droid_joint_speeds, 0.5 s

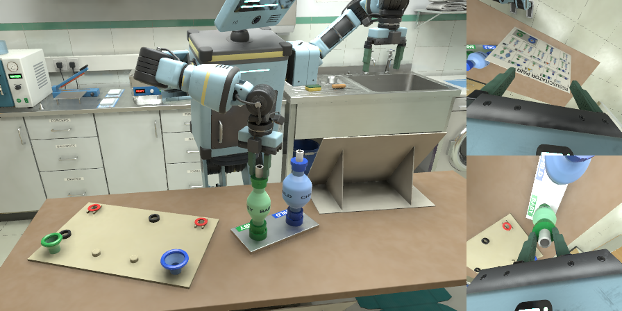R joints 121 21 -113 86 110 -76 106, 502 -101 236, 0 0 -100, 73 68 0, 32. L joints 8 130 22 104 133 -95 25, 339 391 462, 0 0 -100, 0 100 0, 110. Torso joints 504. Base. Camera 1298 -424 700, -86 27 -43, 30 95 -1

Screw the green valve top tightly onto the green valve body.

[-0.13, 0.04, 0.19, -0.01, -0.14, -0.13, -2.10, 0.71, 0.00, 0.00, 0.00, 0.00, 0.00, 0.00, 0.00, 0.00, 0.000, 0.000, 0.000, 0.000]
